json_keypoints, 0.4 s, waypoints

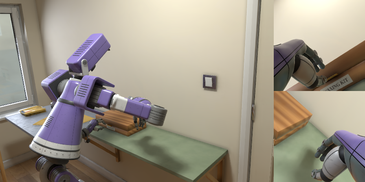R 410 -129 121, 0 0 -100, 98 18 0, 28, tips 15 25 124, 24 68 125, 6 69 126, -10 40 66. L 355 202 65, 93 1 -38, -38 0 -93, 16, tips 15 -31 124, 24 -62 126, 6 -62 126, -10 -40 66. Base. Camera -601 -1154 730, 68 69 -24, 70 -71 -6
{"right": {"points": [409.4, -128.9, 241.3, 386.2, -133.1, 121.2, 433.6, -124.4, 121.4], "thumb": [14.7, 25.0, 124.3], "index": [23.7, 67.9, 125.1], "middle": [6.1, 68.5, 125.7], "ring": [-10.1, 40.1, 65.6]}, "left": {"points": [243.7, 200.7, 110.0, 348.0, 201.6, 47.9, 361.7, 201.7, 81.5], "thumb": [15.4, -30.8, 124.3], "index": [23.6, -61.8, 125.7], "middle": [6.4, -62.4, 125.5], "ring": [-9.8, -40.1, 66.5]}, "base": [0.0, 0.0, 0.000]}

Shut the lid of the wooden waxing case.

{"right": {"points": [409.4, -128.3, 241.1, 386.0, -132.6, 121.0, 433.8, -123.8, 121.2], "thumb": [14.6, 25.1, 124.3], "index": [23.6, 67.3, 125.1], "middle": [6.0, 68.4, 125.6], "ring": [-10.1, 40.3, 65.3]}, "left": {"points": [227.4, 200.6, 137.3, 331.4, 201.3, 74.6, 345.2, 201.5, 108.2], "thumb": [15.7, -31.6, 124.8], "index": [23.6, -61.3, 124.8], "middle": [6.3, -61.8, 124.9], "ring": [-10.3, -40.1, 66.4]}, "base": [0.0, -0.3, 0.000]}
